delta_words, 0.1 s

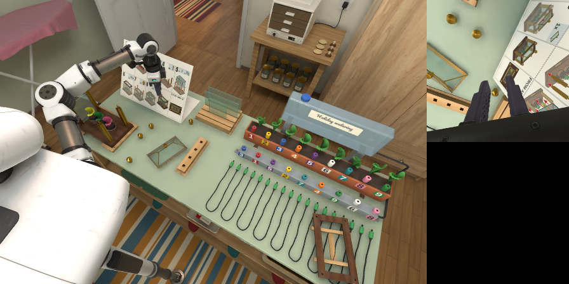R -237 706 756, 0 100 0, -13 0 99, 24. Base. Camera 916, 1 83 56, 100 -1 0

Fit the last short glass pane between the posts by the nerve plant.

R right 53 down 1 away 1 cw 7 B500500500
